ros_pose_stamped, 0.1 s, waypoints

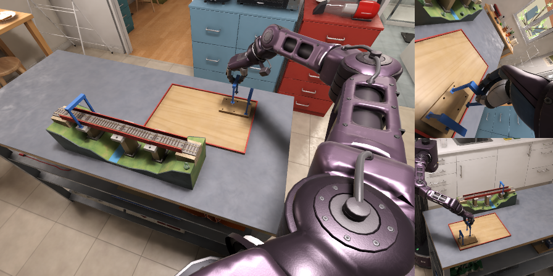R 527 -490 154, 12 -18 -98, 82 57 0, 7, tips 13 29 104, 20 49 105, 6 49 105, -8 34 48, -18 34 43. Base. Head -37 53. Camera 110 -49 599, 48 -36 -80, -60 -80 0
pose: {position: {x: 0.5265, y: -0.4898, z: 0.1538}, orientation: {x: 0.458, y: 0.882, z: -0.051, w: 0.097}}
gripper: {position: 0.0073}
thumb: {thumb_x: 0.0126, thumb_y: 0.0292, thumb_z: 0.1043}
index: {index_x: 0.0201, index_y: 0.0492, index_z: 0.1051}
middle: {middle_x: 0.0055, middle_y: 0.0490, middle_z: 0.1053}
ring: {ring_x: -0.0080, ring_y: 0.0342, ring_z: 0.0478}
little: {little_x: -0.0180, little_y: 0.0343, little_z: 0.0432}
base: {forward: 0.0000, left: 0.0000, turn_left: 0.000}
head: {pan: -0.645, tilt: 0.919}

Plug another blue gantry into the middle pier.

pose: {position: {x: 0.5286, y: -0.4660, z: 0.1797}, orientation: {x: 0.455, y: 0.884, z: -0.051, w: 0.096}}
gripper: {position: 0.0000}
thumb: {thumb_x: 0.0145, thumb_y: 0.0433, thumb_z: 0.0993}
index: {index_x: 0.0189, index_y: 0.0428, index_z: 0.1030}
middle: {middle_x: 0.0052, middle_y: 0.0420, middle_z: 0.1020}
ring: {ring_x: -0.0080, ring_y: 0.0343, ring_z: 0.0477}
little: {little_x: -0.0179, little_y: 0.0347, little_z: 0.0427}
base: {forward: 0.0002, left: 0.0001, turn_left: 0.000}
head: {pan: -0.641, tilt: 0.918}
